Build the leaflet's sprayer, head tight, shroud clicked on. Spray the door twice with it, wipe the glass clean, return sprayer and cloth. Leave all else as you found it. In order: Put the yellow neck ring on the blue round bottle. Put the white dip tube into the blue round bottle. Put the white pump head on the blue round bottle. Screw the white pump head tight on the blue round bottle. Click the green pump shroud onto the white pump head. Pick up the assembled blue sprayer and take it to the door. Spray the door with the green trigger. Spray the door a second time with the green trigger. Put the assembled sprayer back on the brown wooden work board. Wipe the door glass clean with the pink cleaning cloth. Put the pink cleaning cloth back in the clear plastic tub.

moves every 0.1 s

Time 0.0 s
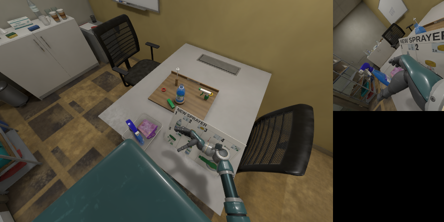C557 R515655299401514491491502600096t515488623i521606624m504606625r487607622l472604602e560634200 E543557

R499500500
R500492499499499499500
R503480497499498497500
R508463494498496494500
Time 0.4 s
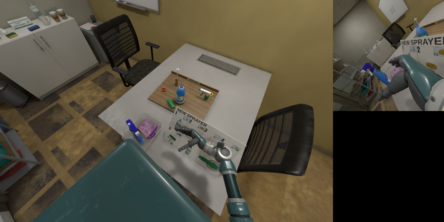C557 R516650298402517489489503599096t515488623i521606624m504606625r487607622l472604602e563633200 E543557

R513448492496495492500
R516437491494494490500
R517434490493494488500
R518434491493495487500
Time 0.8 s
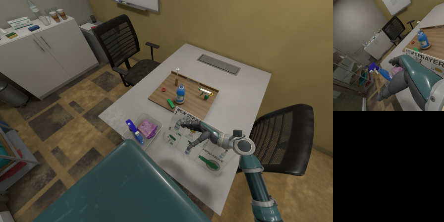C557 R523626295407530480483513598096t515488623i521606624m504606625r487607622l472604602e578625200 E543557

R518434492492497486500
R520435492491499484500
R522435493490501482500
R526438494489505480500
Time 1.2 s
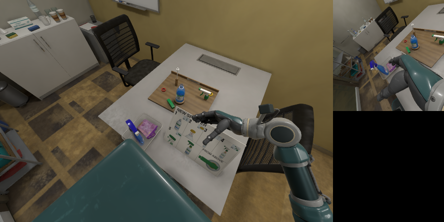C557 R533601292416548475488529595096t515488623i521606624m504606625r487607622l472604602e596609207 E543557

R528440496489509478500
R530447499490513477500
R530456501491517477500
R530468504493520478500
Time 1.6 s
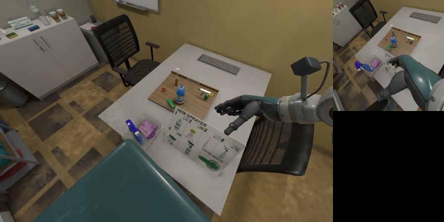C557 R546582292430570483519541589096t515488623i521606624m504606625r487607622l472604602e608587217 E543557

R530479506495523479500
R529491509497525481500
R528500511500527483500
R527509513502528485500
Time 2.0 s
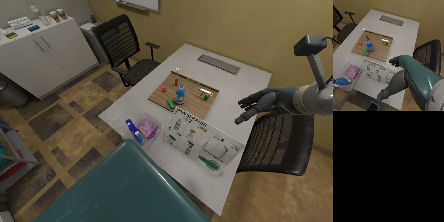C557 R558579296445584500554535577096t515488623i521606624m504606625r487607622l472604602e612573219 E543557

R526515514504528486500
R525521515506528488500
R524526516508529489500
R523531517510529490500
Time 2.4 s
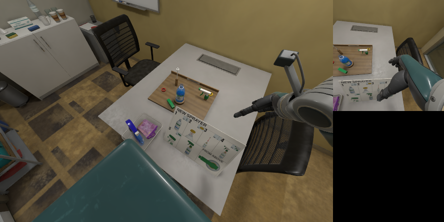C557 R572588304469591528587516546096t515488623i521606624m504606625r487607622l472604602e612574220 E543557

R523535518512529491500
R521537518512527493500
R519538517512525495500
R513531514510518496500
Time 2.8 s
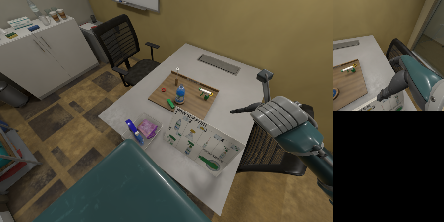C557 R582602311491586551599502513096t515488623i521606624m504606625r487607622l472604602e609584221 E543557

R507520508506511497500e495512501
R502509504503505498500
hold
hold
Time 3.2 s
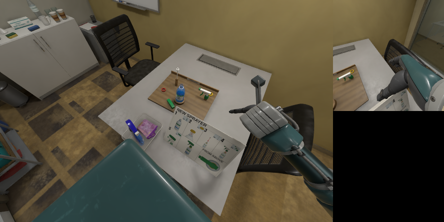C557 R583606313496584554600500507096t515488623i521606624m504606625r487607622l472604602e607587222 E543557

hold
hold
hold
R497500500
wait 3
R498499500 B499501501
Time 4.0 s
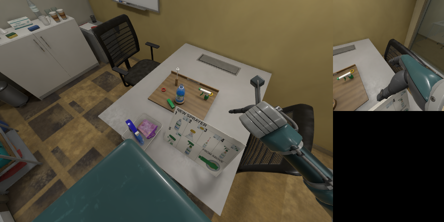C557 R583606313496584554600500507096t515488623i521606624m504606625r487607622l472604602e607587222 E543557

B495509509
B488523522
R495499501 B480538536
B475547545
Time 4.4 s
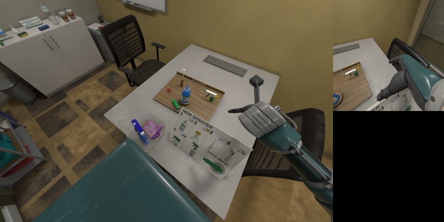C557 R581606314496584555600500507096t515488623i521606624m504606625r487607622l472604602e604587224 E543557

B473548547
R499500499500501500500 B477542541
B483530529
B493514514
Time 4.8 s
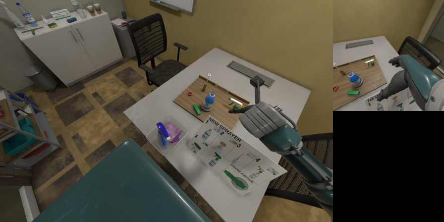C557 R584605312497584554600499506096t515488623i521606624m504606625r487607622l472604602e609587221 E543557

B502503508
B513502514
B522508527
B531515541
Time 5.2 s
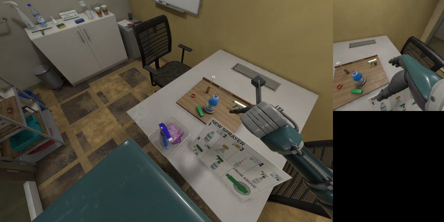C557 R583606314496584555600500506096t515488623i521606624m504606625r487607622l472604602e606588224 E543557

B538520552
B544523561
B548525566
B551526570
